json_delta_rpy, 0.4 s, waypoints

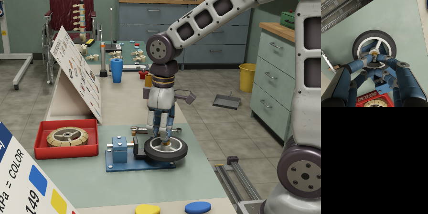R 629 -235 88, 1 0 -100, 44 90 0, 8, tips 19 -11 146, 18 12 146, -18 6 143, -18 -6 143. Camera 805 630 551, -18 -90 -39, -98 18 4

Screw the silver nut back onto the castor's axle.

{"arm": {"position": {"x": -13.8, "y": -9.6, "z": 0.7}, "rotation": {"roll": 0.2, "pitch": 0.3, "yaw": -56.6}, "grip": 0.00, "thumb": {"thumb_x": 0.0, "thumb_y": 12.8, "thumb_z": -5.8}, "index": {"index_x": 0.0, "index_y": -17.9, "index_z": -8.4}, "middle": {"middle_x": 0.0, "middle_y": -8.7, "middle_z": -4.4}, "ring": {"ring_x": 0.0, "ring_y": 9.3, "ring_z": -4.3}}}
